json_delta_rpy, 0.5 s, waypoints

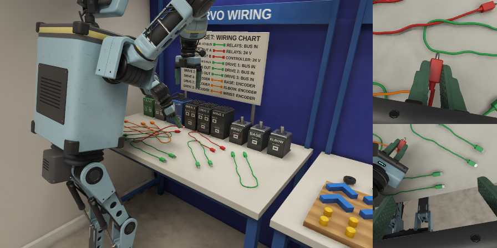R 345 -260 349, 0 0 -100, 0 -100 0, 110. L 400 -167 107, 34 -36 -87, -75 -67 -1, 15. Base. Camera -543 -988 566, 73 60 -34, 64 -77 2

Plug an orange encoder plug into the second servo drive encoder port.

{"right": {"position": {"x": 0.2, "y": -0.1, "z": 0.3}}, "left": {"position": {"x": -80.4, "y": -57.1, "z": -49.7}, "rotation": {"roll": -0.5, "pitch": 0.4, "yaw": -25.6}, "grip": 0.00}, "base": {"forward": -0.2, "left": -0.1, "turn_left": 0.0}}
